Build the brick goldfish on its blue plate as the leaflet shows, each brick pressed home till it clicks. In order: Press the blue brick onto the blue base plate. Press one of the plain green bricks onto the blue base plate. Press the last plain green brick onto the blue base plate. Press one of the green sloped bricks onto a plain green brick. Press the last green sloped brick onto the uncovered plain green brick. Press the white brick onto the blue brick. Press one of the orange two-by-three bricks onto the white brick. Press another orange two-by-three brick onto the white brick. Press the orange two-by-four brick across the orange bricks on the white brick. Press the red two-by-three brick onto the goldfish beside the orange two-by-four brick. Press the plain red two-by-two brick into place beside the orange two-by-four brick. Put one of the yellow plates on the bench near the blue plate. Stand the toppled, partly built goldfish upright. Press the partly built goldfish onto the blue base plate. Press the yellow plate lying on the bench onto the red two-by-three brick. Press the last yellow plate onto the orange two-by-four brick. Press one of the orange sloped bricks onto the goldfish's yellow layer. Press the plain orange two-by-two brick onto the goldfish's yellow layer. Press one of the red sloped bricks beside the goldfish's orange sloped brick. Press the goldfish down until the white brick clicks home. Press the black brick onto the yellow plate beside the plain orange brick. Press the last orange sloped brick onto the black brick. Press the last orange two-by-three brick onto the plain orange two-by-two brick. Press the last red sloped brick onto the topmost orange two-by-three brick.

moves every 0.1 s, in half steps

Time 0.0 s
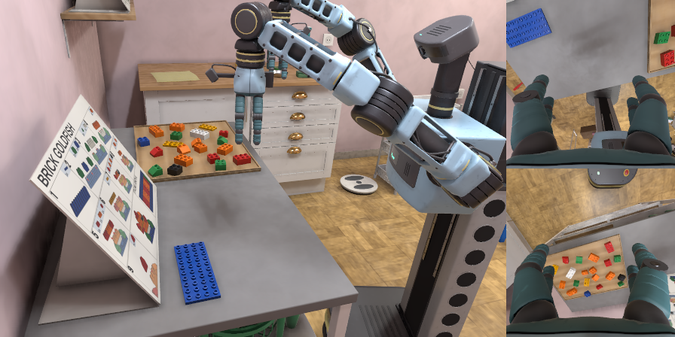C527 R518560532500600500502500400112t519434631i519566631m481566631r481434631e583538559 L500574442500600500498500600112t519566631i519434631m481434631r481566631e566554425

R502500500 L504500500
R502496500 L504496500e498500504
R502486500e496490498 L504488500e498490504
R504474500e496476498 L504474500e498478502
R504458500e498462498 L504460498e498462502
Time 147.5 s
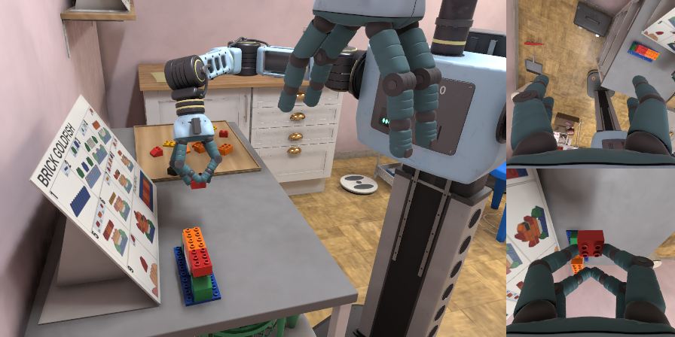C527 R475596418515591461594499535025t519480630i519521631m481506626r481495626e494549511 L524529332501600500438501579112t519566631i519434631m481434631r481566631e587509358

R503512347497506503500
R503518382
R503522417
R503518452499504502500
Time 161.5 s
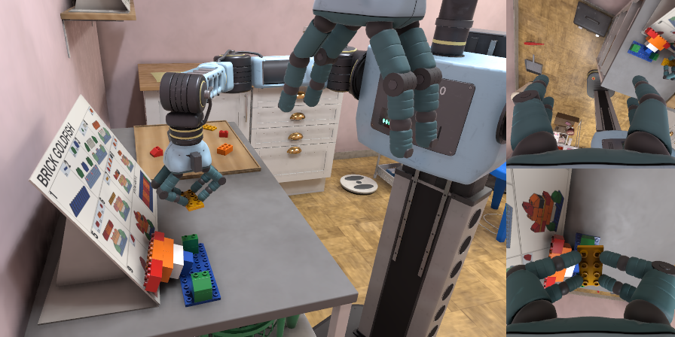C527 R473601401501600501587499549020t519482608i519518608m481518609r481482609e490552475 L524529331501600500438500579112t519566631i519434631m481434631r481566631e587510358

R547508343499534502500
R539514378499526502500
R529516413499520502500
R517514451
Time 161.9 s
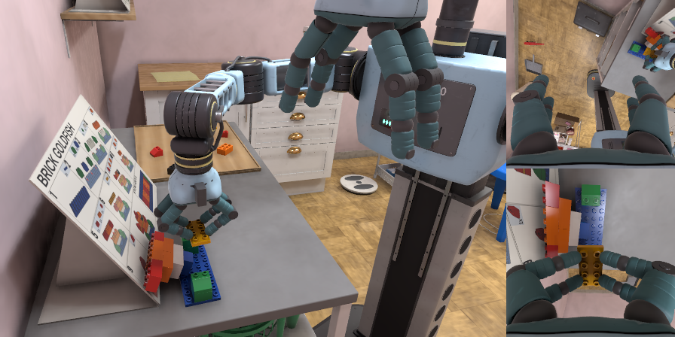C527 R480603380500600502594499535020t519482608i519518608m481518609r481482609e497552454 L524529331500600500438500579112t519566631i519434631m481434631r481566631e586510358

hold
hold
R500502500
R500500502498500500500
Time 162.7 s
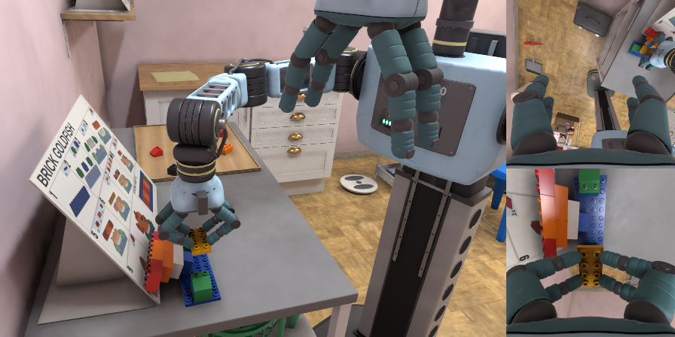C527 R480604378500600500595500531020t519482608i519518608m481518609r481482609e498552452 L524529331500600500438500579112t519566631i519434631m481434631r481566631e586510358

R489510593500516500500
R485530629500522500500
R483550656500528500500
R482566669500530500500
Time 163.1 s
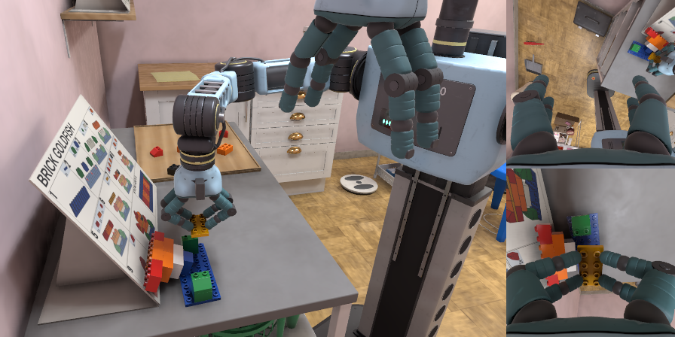C527 R478608396498600499598502520020t519482608i519518608m481518609r481482609e491555469 L524529331501600500438500579112t519566631i519434631m481434631r481566631e586510358

R483576671500530500500
R484584666502530500500
R486584651502528500500
R488582632502524500500
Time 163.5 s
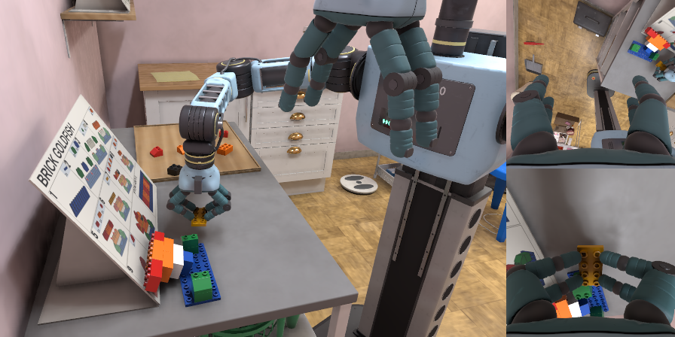C527 R475621421498600499600502505020t519482608i519518608m481518609r481482609e490559494 L524529332501600500438500579112t519566631i519434631m481434631r481566631e586510358

R491570601502518500500
R495558567
R499540537502506500500
R502524518
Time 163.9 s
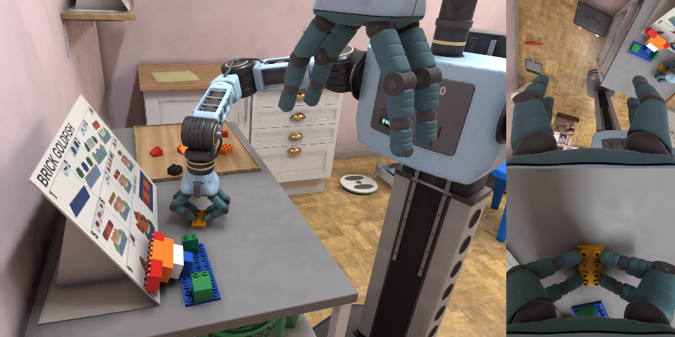C527 R474630432498600500600502499020t519482608i519518608m481518609r481482609e493561505 L524529332501600500438500579112t519566631i519434631m481434631r481566631e586510358

hold
R502504501
hold
hold
hold
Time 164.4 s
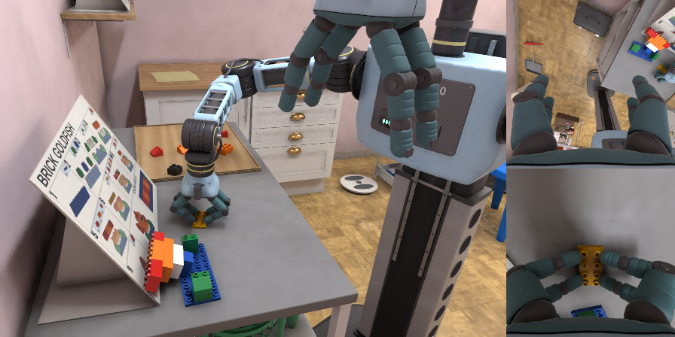C527 R474631432498600500600502498020t519482608i519518608m481518609r481482609e493562505 L524529332501600500438500579112t519566631i519434631m481434631r481566631e586510358

R502498500t500502499i500498499m500497498r500503498
R502496500t500500499i500500499m500500501r500500501
Rt500498500i500502500m500502500r500498500
R502494500t500495500i500505500m500505500r500495500
R502488501t500492503i500508503m500508502r500491502
R502478500t500492504i500508504m500508503r500492503
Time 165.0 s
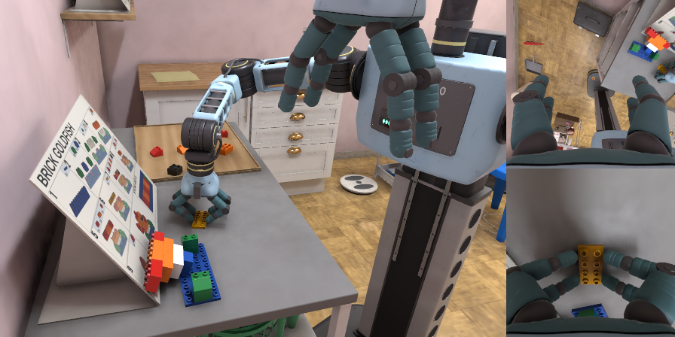C527 R473630432498600500600502498032t519476610i519524609m481524610r481476610e493561505 L524529332501600500438500579112t519566631i519434631m481434631r481566631e586510358

R501460496500504500500m500506503r500494503
R499446486500510498500
R491434463500530498500
R483428436499550496500
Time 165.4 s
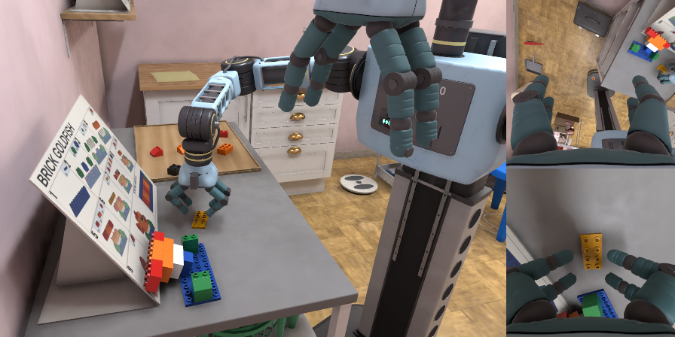C527 R473622429499600500600501490039t519472612i519528612m481528612r481472612e493560504 L524529332501600500438501579112t519566631i519434631m481434631r481566631e586510358

R478428415501566494500
R473432402499576494500
R474438397499582494500e489482392
R474442397497584495500
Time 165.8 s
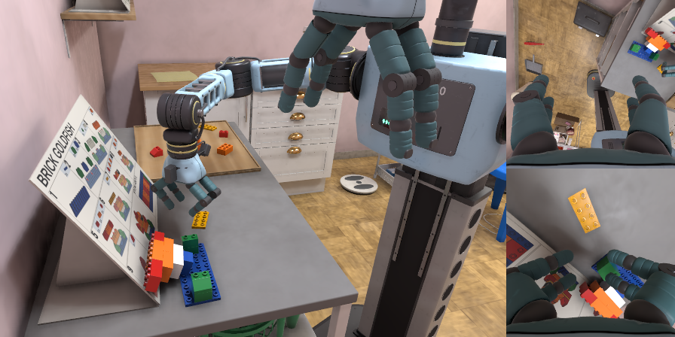C527 R468612414503600500588497452039t519472612i519528612m481528612r481472612e490558490 L524529331501600500438501579112t519566631i519434631m481434631r481566631e586510358

R474448397497584495500
R474452399495584495500
R474456399495586497500
R477462403495584497500
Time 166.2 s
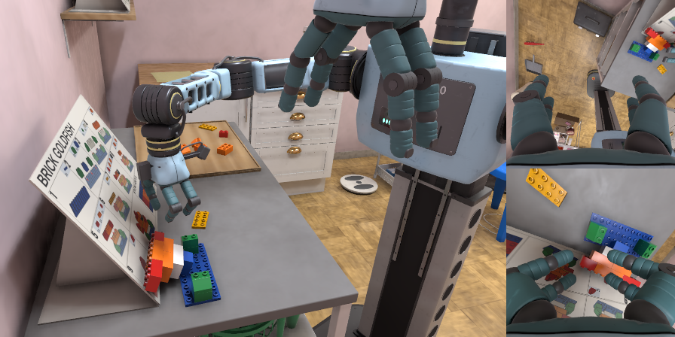C527 R464605399505600496558494419039t519472612i519528612m481528612r481472612e491555474 L524529331501600500438500579112t519566631i519434631m481434631r481566631e587509358

R481470412494578499500
R484480424494568499500
R488492441494552501500
R492504459496538501500
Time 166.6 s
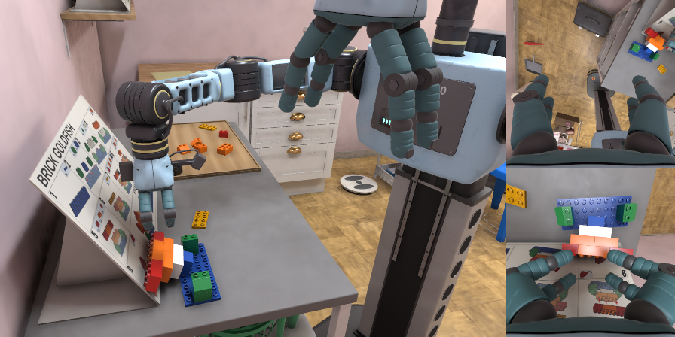C527 R461602387505600492526491404039t519472612i519528612m481528612r481472612e494553460 L524529331500600500438500579112t519566631i519434631m481434631r481566631e587509358

hold
hold
R501502498
hold
hold
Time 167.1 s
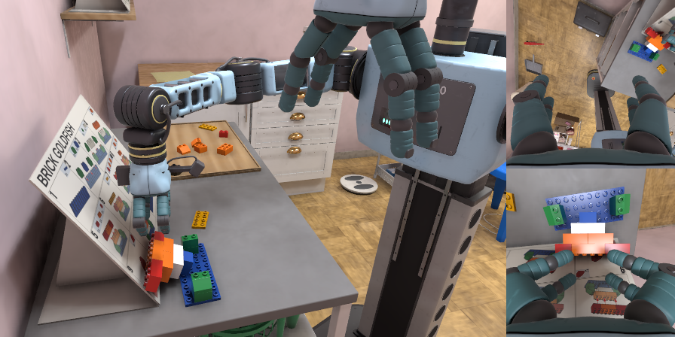C527 R460603385504600491519491402039t519472612i519528612m481528612r481472612e496553457 L524529331501600500438500579112t519566631i519434631m481434631r481566631e587509358

hold
hold
hold
R501500504
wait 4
Rt500497503i500503503m500503503r500497503
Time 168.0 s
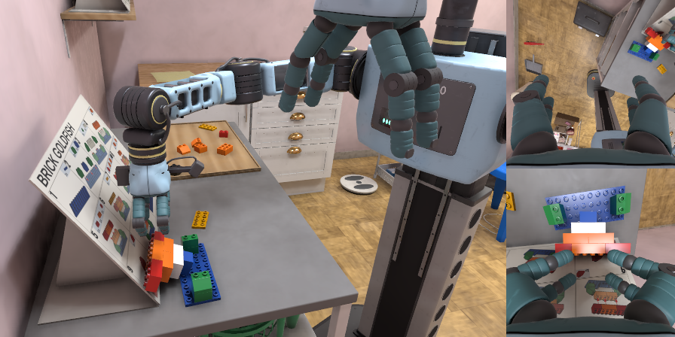C527 R460603385503600491520491402039t519472612i519528612m481528612r481472612e496553457 L524529331501600500438500579112t519566631i519434631m481434631r481566631e587509358

Rt500481511i500519511m500519511r500481511
Rt500462512i500544511m500544511r500456511
Rt500447501i500554502m500554502r500446502
Rt500454491i500546493m500546493r500454493
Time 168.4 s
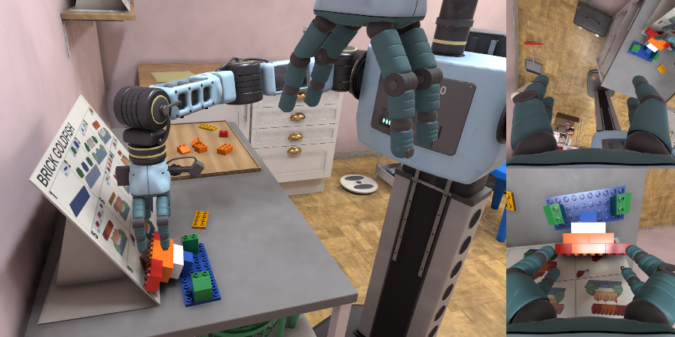C527 R460603385503600491520491402112t519435625i519563625m481564625r481436625e496553457 L524529331501600500438500579112t519566631i519434631m481434631r481566631e587509358

hold
Rt500488492i500516490m500515491r500485491
hold
Ri500505496
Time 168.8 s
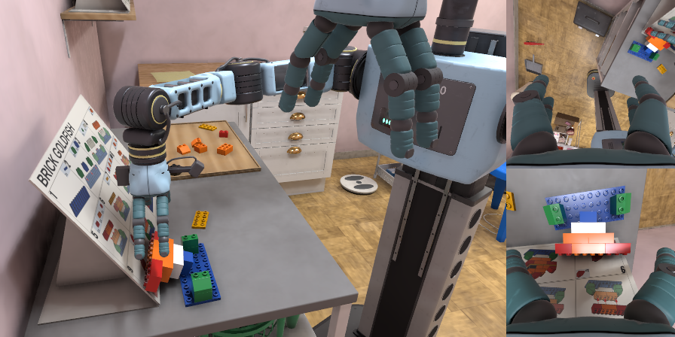C527 R460603385503600491520491402112t519406613i519591616m481594614r481407614e496553457 L524529331501600500438500579112t519566631i519434631m481434631r481566631e587509358

R503504503500502500500
R504516507
R504532507500502498500
R505548505
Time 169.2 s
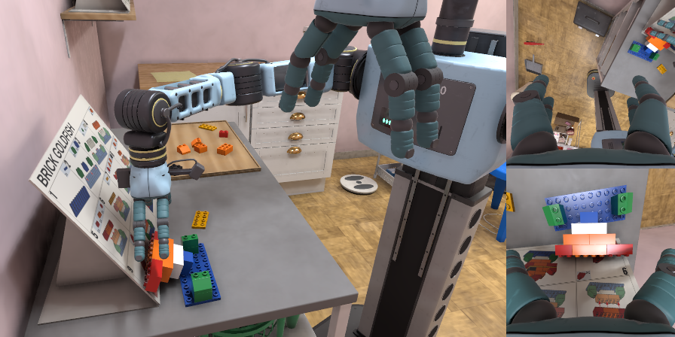C527 R460605385504600491519491402112t519405613i519594613m481595613r481405613e495554458 L524529331501600500438500579112t519566631i519434631m481434631r481566631e587509358

R506556501
R506556499500500500500
R506548499
R504534499
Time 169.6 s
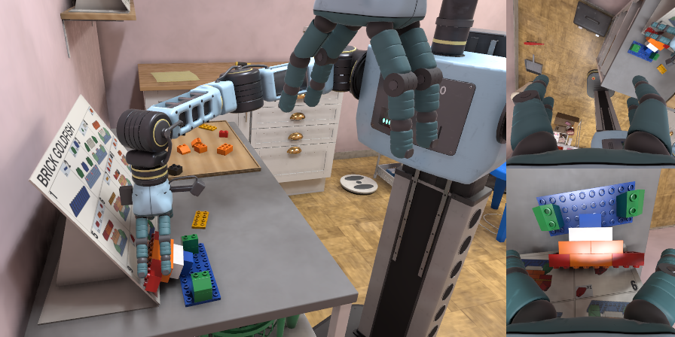C527 R461614385504600491519491402112t519405613i519594613m481595613r481405613e496557457 L524529331501600500438500579112t519566631i519434631m481434631r481566631e587509358

R504522499
R502510501
hold
hold
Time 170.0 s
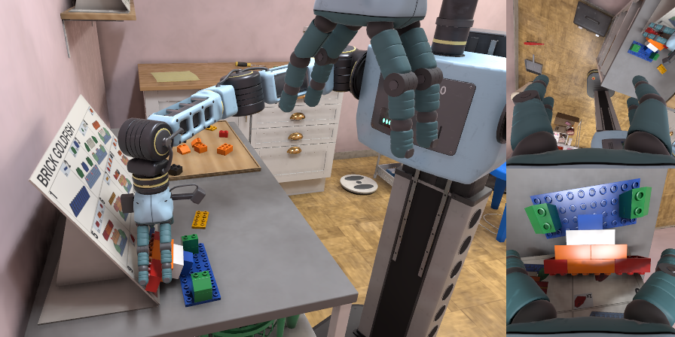C527 R461617385504600491519491402112t519405613i519594613m481595613r481405613e496559457 L524529331501600500438500579112t519566631i519434631m481434631r481566631e587509358

hold
Rt500507507i500495505
Rt500509508
Rt500509508i500495505
Rt500509507i500495505
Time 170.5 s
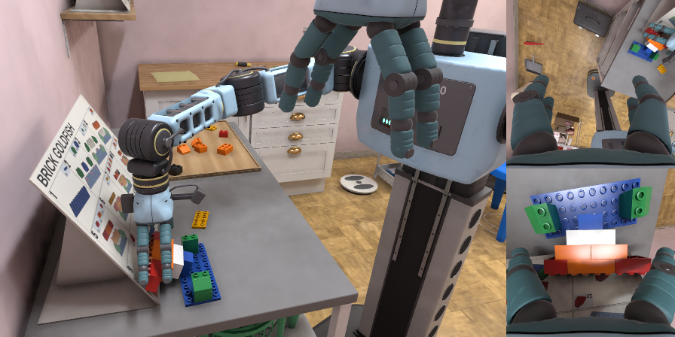C527 R461617385504600491518490402112t519413620i519590617m481595613r481405613e496559457 L524529331501600500438500579112t519566631i519434631m481434631r481566631e587509358

Rt500510507i500495505
Rt500506504i500495504
Rt500503502i500494504
Rt500503501
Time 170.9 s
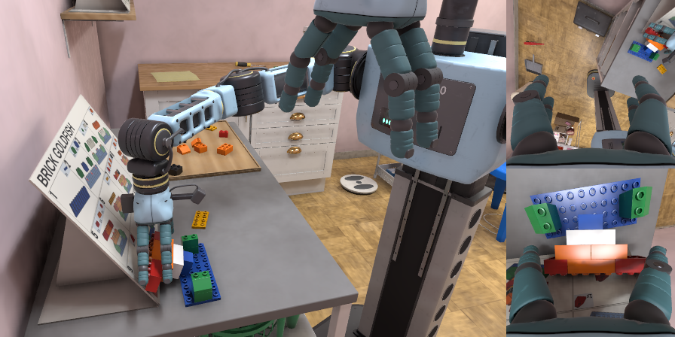C527 R461617385504600491518490402112t519422626i519584622m481595613r481405613e496559457 L524529331501600500438500579112t519566631i519434631m481434631r481566631e587509358

Ri500495503
Rt500503501i500494504
Rt500506503i500494504
Rt500507503i500494503
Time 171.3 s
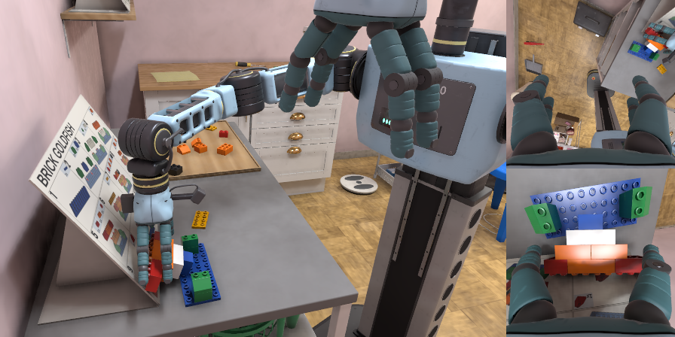C527 R461617385504600491518490402112t519426628i519578626m481595613r481405613e496559457 L524529331501600500438500579112t519566631i519434631m481434631r481566631e587509358

Ri500497501
Rt500504501i500498501
Rt500503501i500498501
Rt500502500i500499500
Rt500504501i500497501
Rt500504501i500497501
